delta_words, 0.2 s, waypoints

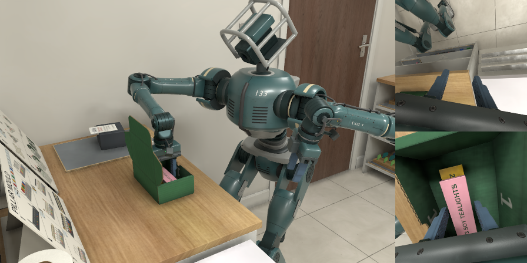R -126 673 1185, 0 100 0, -86 0 -51, 52. L 279 547 975, -19 97 17, 7 18 -98, 48. Base. Camera 709, -1 39 92, 100 1 0

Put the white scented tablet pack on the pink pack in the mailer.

R up 28 away 1 open 18 L right 0 B500500500
